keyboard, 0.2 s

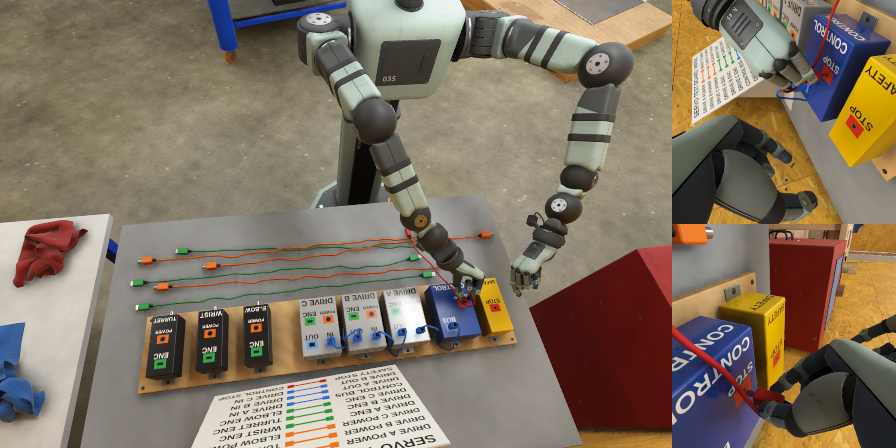R 364 852 277, 10 73 -68, 99 -1 13, 2, tips 13 29 105, 14 50 105, 5 38 53, -8 36 47. L 483 783 277, 26 75 -61, 92 1 40, 20, tips 12 -16 104, 12 -63 106, 5 -36 62, -8 -34 56. Base. Camera 1778, 4 87 49, 100 -4 0

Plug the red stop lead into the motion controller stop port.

R> a1 x2
